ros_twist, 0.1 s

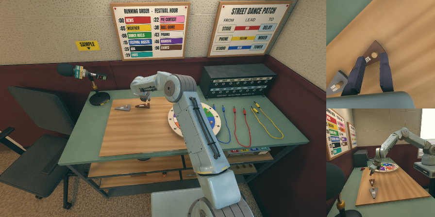R 735 212 86, 40 -20 -90, -45 -89 -1, 28. Camera 21 178 702, 71 -7 -71, -9 -100 0

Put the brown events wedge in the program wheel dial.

twist: {linear: {x: 0.001, y: 0.010, z: -0.044}, angular: {x: 0.03, y: -0.01, z: -0.10}}
gripper: {position: 0.028}
